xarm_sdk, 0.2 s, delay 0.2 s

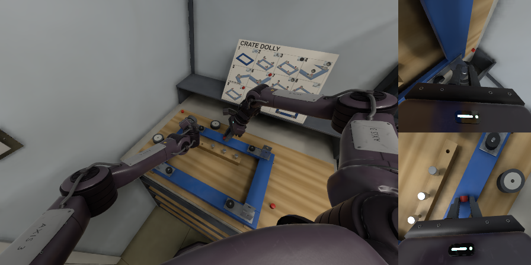R 557 -335 54, 12 36 -92, 95 -32 0, 24. L 690 -173 81, 86 -19 -47, 50 45 74, 16. Base. Camera 131 -30 642, 63 -23 -74, -34 -94 0
right.set_servo_cartesian([556.6, -335.5, 54.3, 180.0, -22.4, 71.1])
right.set_gripper_position(183)
left.set_servo_cartesian([690.3, -172.5, 81.1, 122.2, 28.6, 94.6])
left.set_gripper_position(126)
base.move(0.0, 0.0, 0.0)

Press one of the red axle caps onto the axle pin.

right.set_servo_cartesian([558.1, -333.7, 53.2, 179.8, -7.5, 71.1])
left.set_servo_cartesian([690.7, -173.5, 81.6, 122.1, 28.8, 94.4])
left.set_gripper_position(0)
